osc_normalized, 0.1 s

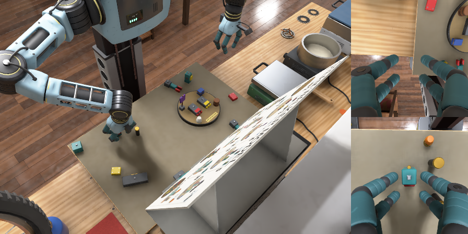R 313 -289 918, -26 -1 -97, -3 100 0, 34, tips 18 -25 131, 19 25 131, -19 25 131, -19 -25 131. L 343 237 1045, 0 0 -100, 4 -100 0, 34, tips 18 25 131, 19 -25 131, -19 -25 131, -19 25 131. Base. Camera 853 -526 1796, -42 40 -81, 67 74 2

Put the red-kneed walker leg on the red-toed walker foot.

[-0.001, -0.001, -0.005, 0.000, 0.000, 0.000, 0.48, 0.000, 0.034, 0.000, 0.000, -0.044, 0.001, 0.000, -0.033, 0.000, 0.000, 0.038, 0.000, 0.000, 0.000, 0.000, 0.000, 0.000, 0.000, 0.39, 0.000, 0.000, 0.000, 0.000, 0.000, 0.000, 0.000, 0.000, 0.000, 0.000, 0.000, 0.000, 0.000, 0.000, 0.000]
